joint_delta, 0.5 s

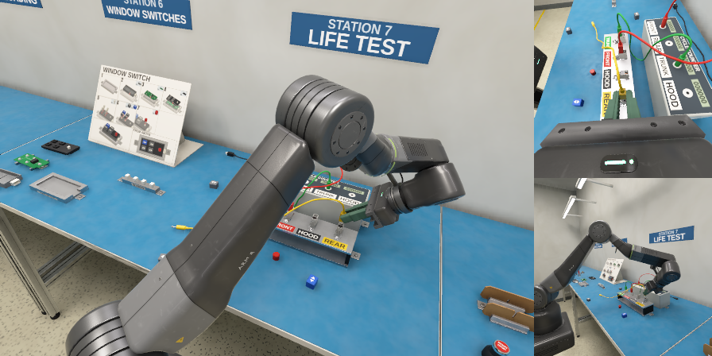R joints 32 55 53 40 100 55, 578 -213 969, 0 74 -67, 100 1 0, 11. Torso joints 448. Base. Camera -61 -261 1498, 75 32 -57, 42 -91 4

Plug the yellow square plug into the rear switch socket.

R500505501500495496489 B500500500
